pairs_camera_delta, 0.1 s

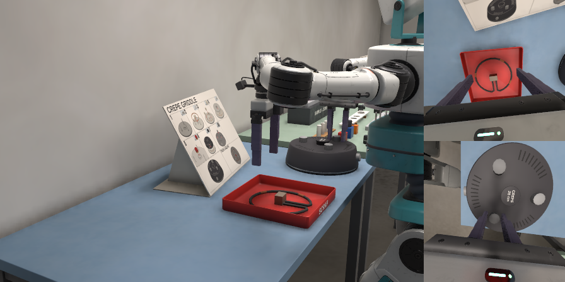R 462 -13 1700, 0 97 25, -86 -13 49, 39. L 153 39 1312, 0 97 25, 45 -22 86, 128. Base. Camera 502, 0 -97 -25

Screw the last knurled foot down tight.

R: position x=+0 y=+0 z=+0 rotation rx=+0.0 ry=-12.1 rz=-3.1 | L: position x=+0 y=+0 z=+0 | base forward=+0 left=+0 turn_left=+0.0
